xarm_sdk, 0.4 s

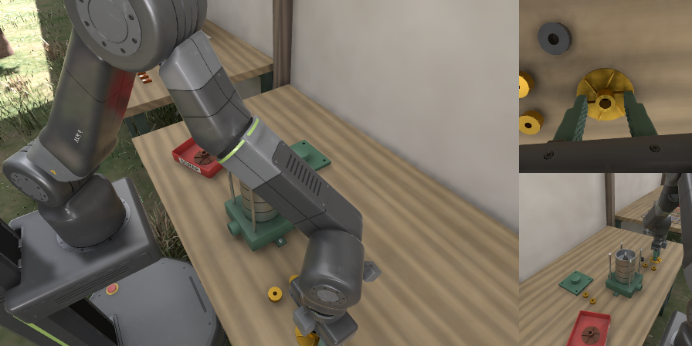R 367 -456 24, 0 1 -100, 1 -100 -1, 41. Camera 206 -574 604, 34 63 -70, 86 -51 -4
arm.set_servo_cartesian([366.6, -456.1, 24.4, -179.7, 0.2, 0.8])
arm.set_gripper_position(317)

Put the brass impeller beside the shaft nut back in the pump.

arm.set_servo_cartesian([366.3, -455.7, 23.6, -179.9, 0.1, 0.8])
arm.set_gripper_position(8)
